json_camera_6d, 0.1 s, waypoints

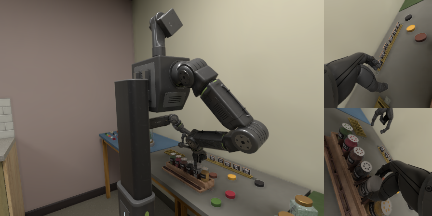R 195 312 972, 3 99 11, 44 -11 89, 42, tips 12 8 104, 19 63 105, 5 64 104, -9 36 47, -19 35 43. L 178 245 1222, 4 99 11, -100 4 -6, 45, tips 13 -10 105, 20 -68 105, 6 -68 106, -9 -34 55, -18 -33 50. Base. Camera 1341, -3 -99 -11
{"right": {"position": [0.195, 0.312, 0.972], "rotation": [-0.897, -0.027, 0.442, 0.442, -0.111, 0.890], "gripper": 0.042, "thumb": [0.012, 0.008, 0.104], "index": [0.019, 0.063, 0.105], "middle": [0.005, 0.064, 0.104], "ring": [-0.009, 0.036, 0.047], "little": [-0.019, 0.035, 0.043]}, "left": {"position": [0.178, 0.245, 1.222], "rotation": [0.067, 0.109, -0.992, -0.997, 0.044, -0.063], "gripper": 0.045, "thumb": [0.013, -0.010, 0.105], "index": [0.020, -0.068, 0.105], "middle": [0.006, -0.068, 0.106], "ring": [-0.009, -0.034, 0.055], "little": [-0.018, -0.033, 0.050]}, "base": [0.000, 0.000, 0.000]}

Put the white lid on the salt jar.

{"right": {"position": [0.194, 0.308, 0.972], "rotation": [-0.897, -0.026, 0.442, 0.442, -0.111, 0.890], "gripper": 0.048, "thumb": [0.012, 0.004, 0.104], "index": [0.019, 0.069, 0.105], "middle": [0.005, 0.069, 0.105], "ring": [-0.009, 0.036, 0.048], "little": [-0.018, 0.034, 0.044]}, "left": {"position": [0.178, 0.245, 1.222], "rotation": [0.068, 0.110, -0.992, -0.997, 0.044, -0.063], "gripper": 0.046, "thumb": [0.013, -0.010, 0.105], "index": [0.020, -0.067, 0.105], "middle": [0.006, -0.069, 0.105], "ring": [-0.009, -0.034, 0.056], "little": [-0.018, -0.032, 0.050]}, "base": [0.000, -0.001, 0.000]}
